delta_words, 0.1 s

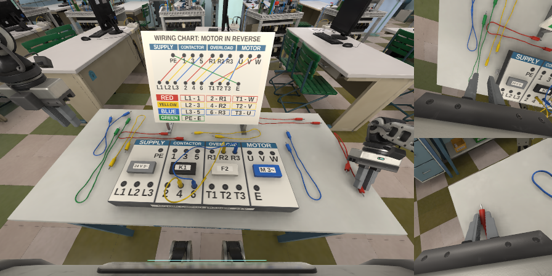R 543 477 184, -20 74 -64, -96 0 30, 13. L -399 279 295, -1 100 0, 100 1 0, 21. Base. Head 0 50. Camera 493, 0 77 64, 100 0 0

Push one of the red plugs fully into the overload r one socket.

R down 5 near 1 tipaway 0 close 6 L right 1 tipaway 0 B500500500 E499500
